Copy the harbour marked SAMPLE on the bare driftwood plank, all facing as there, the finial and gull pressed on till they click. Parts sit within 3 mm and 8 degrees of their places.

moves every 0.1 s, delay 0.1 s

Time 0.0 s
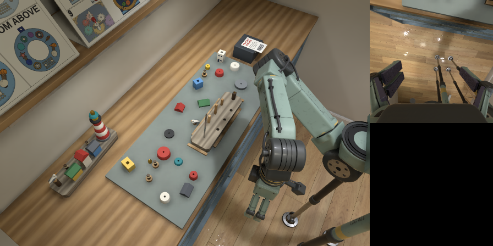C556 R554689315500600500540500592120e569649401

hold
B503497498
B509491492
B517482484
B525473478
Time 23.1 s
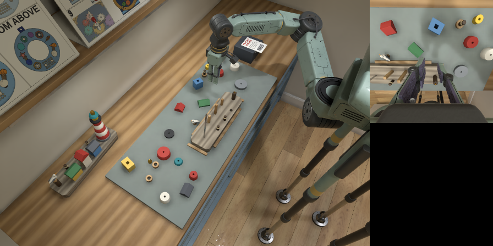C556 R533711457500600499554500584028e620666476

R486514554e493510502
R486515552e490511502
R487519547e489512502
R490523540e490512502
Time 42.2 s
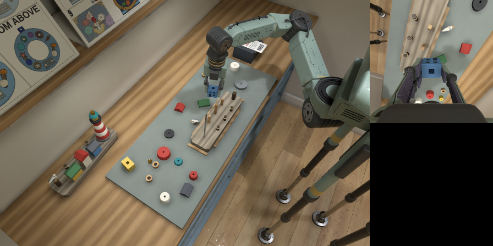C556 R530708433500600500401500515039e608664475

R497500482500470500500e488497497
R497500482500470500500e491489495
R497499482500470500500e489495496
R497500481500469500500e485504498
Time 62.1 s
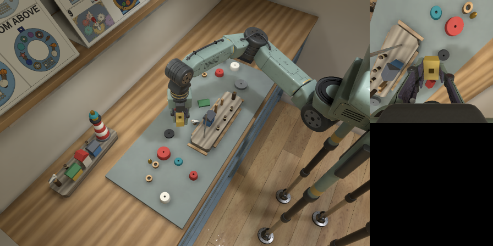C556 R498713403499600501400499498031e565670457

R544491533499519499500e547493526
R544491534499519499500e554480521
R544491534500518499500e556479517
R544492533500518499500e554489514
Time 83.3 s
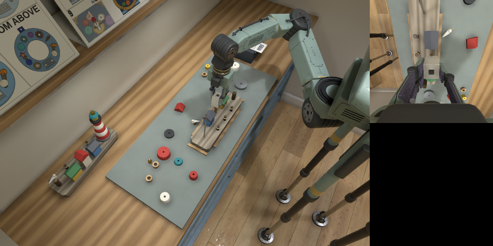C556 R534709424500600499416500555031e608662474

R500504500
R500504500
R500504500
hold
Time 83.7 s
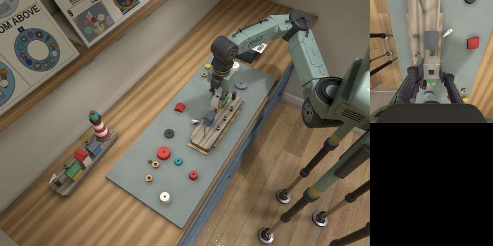C556 R534710424500600499416500555031e607663474

hold
hold
R500505500
R500511500e501502501
R500519500e501506502
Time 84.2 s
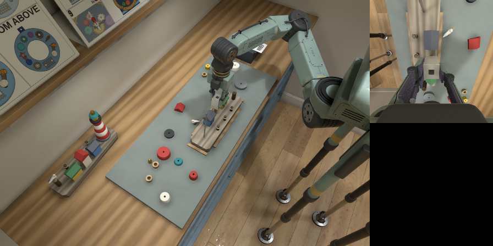C556 R534712424500600499416500555031e607663474

R500524500e501510503
R500524500
R500518500
R500512500
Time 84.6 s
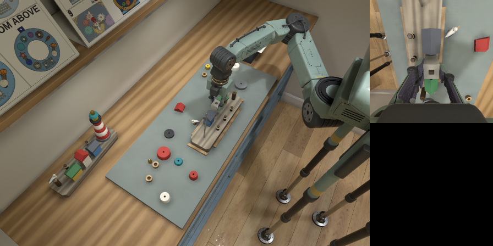C556 R534722423500600499416500555031e608667475

R500507500500500500510
hold
hold
R500500500
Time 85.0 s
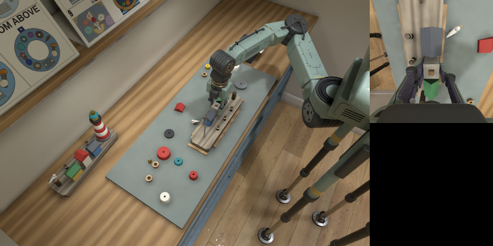C556 R534725423500600499416501555038e607669476

hold
hold
R500494500
R500486500
R498476501500503500500e500485496
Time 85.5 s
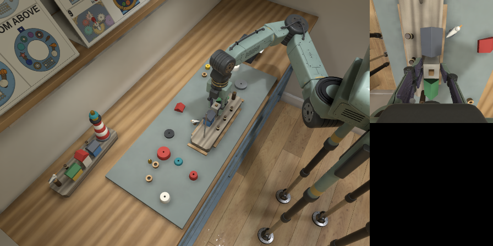C556 R534724424500600499416500554041e607669476

R495471502500507500500
R487475504500514500500
R477484507500522500500
R470495509500528500500e481486492
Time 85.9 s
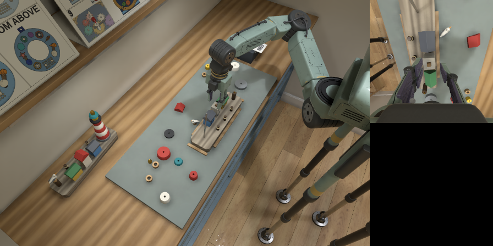C556 R531713424500600499423500563041e606662474

R468504510500530500513e480489492
R468509510501530500500
R469511510501529500500
R468512510500530501500
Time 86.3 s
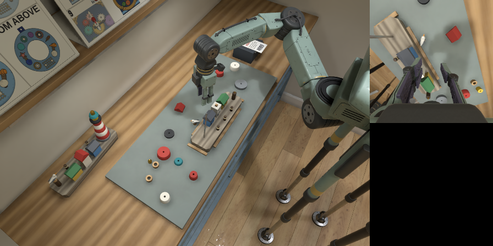C556 R518713428501600500456501590046e597658471

R468513511500530501500e478500492
R468515510500530501500e478499491
R470516509501529501500
R474519509501527500500
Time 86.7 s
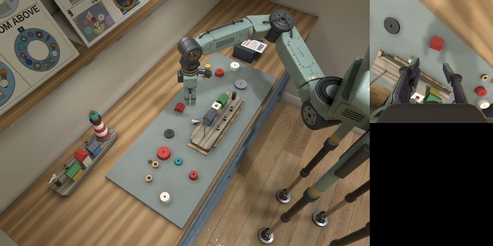C556 R504719433500600499500501600054e587658467

R478522508500523500500
R487521504500513501500
R495517501500505501500
R499509500
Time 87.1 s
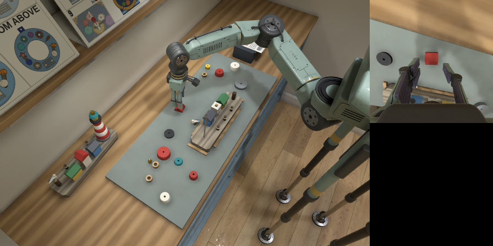C556 R495727436501600499532500595054e580662465

hold
hold
hold
R501504500e502497500
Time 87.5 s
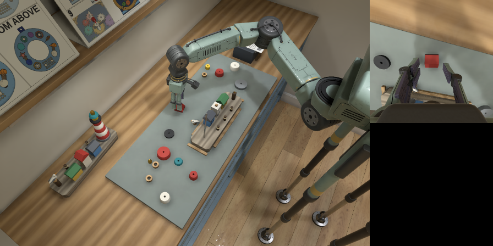C556 R494730436500600500532500595054e580664465

R501509500
R500515500
R500519500
R500517500
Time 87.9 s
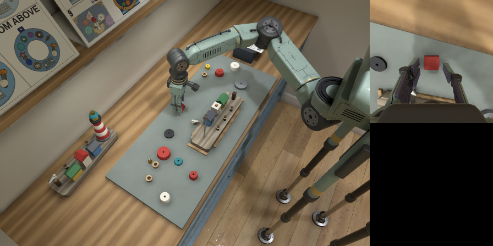C556 R495735436500600499532500595054e580664465

R500511500
R500505500
R500502500
hold
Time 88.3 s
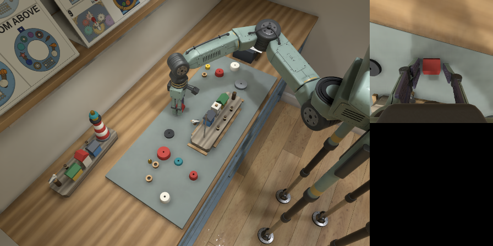C556 R495739436500600499532500595054e579667466

R500500500501500500471
hold
R500500500500500500500
R500500500
